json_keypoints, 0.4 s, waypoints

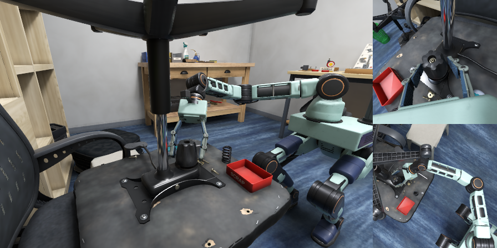R 708 -43 620, 46 57 -68, 79 -62 2, 77. Base. Camera 942 390 886, -45 -83 -33, -88 47 0
{"arm": {"points": [652.4, -111.0, 701.7, 669.6, -12.7, 619.4, 745.8, -72.5, 620.9]}, "base": [0.0, 0.0, 0.000]}

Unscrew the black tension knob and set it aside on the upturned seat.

{"arm": {"points": [620.5, -73.4, 699.2, 685.0, 4.7, 618.6, 722.7, -84.6, 620.6]}, "base": [-0.1, 0.1, 0.000]}
